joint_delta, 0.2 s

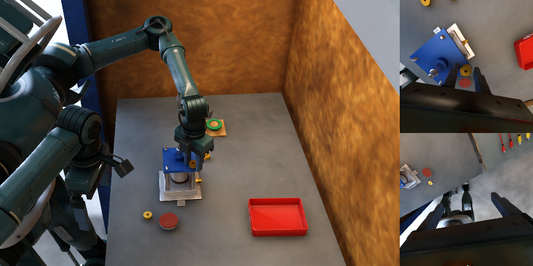R joints 132 53 -96 126 -53 98 -106, 299 -186 366, 0 0 -100, 0 -100 0, 110. L joints 99 45 -109 108 -87 76 -60, 437 187 138, -1 0 -100, 86 -52 0, 34. Torso joints 451. Base. Camera 610 -768 1105, -12 74 -66, 98 17 2

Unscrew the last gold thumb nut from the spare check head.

L490501513500494509217500 B500500500
